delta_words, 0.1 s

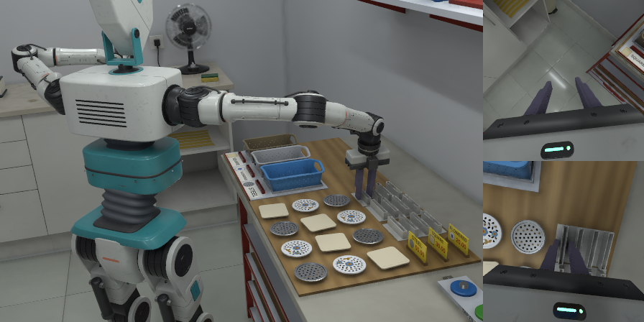R 343 816 1640, -3 98 17, 98 0 22, 26. L -439 625 2113, 19 91 38, 90 0 -44, 60. Base. Camera 1665, -3 38 92, 100 7 0

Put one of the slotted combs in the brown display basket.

R right 0 tipaway 0 close 26 B500500500
